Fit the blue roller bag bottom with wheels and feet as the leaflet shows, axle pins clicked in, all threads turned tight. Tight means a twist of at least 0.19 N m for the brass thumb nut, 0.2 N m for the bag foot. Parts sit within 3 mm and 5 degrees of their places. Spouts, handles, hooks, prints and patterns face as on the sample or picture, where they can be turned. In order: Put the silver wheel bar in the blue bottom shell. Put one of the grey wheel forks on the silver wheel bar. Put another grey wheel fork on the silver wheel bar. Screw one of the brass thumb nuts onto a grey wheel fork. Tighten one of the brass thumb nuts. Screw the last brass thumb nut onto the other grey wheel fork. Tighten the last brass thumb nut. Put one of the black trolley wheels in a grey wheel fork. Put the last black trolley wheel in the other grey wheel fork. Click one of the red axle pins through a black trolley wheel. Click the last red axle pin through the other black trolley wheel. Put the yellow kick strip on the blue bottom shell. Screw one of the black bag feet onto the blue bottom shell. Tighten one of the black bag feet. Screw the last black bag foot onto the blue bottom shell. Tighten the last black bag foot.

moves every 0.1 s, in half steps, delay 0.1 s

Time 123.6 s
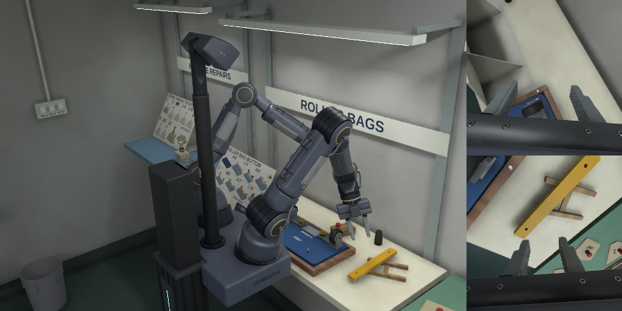C523 R606723586524592468597476502042e572609559 L564702678485587548599515504077e508609661

R512516612471434494500 L477426577477542503500
R511518614471434494500 L447444573477542503500
R511518614471434494500 L423466563478542505500
R513518615471434494500 L403484554478542505500
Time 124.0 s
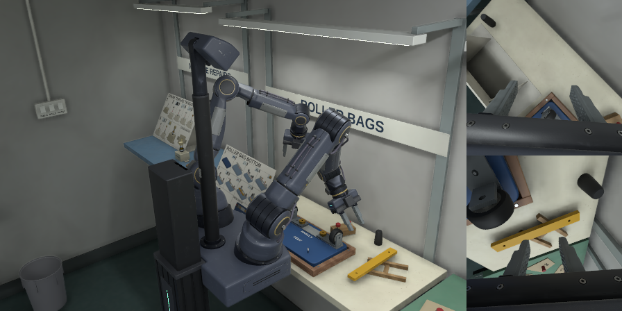C523 R609727609543584466584478550042e576617580 L560688693495593536595515473077e490604670

R513518615471434494500 L395494547476542504500
R511520614473434495500 L391498542476542504500
R510526611474434493500 L389500541476542504500
R511538583480448495500 L390500539476542504500
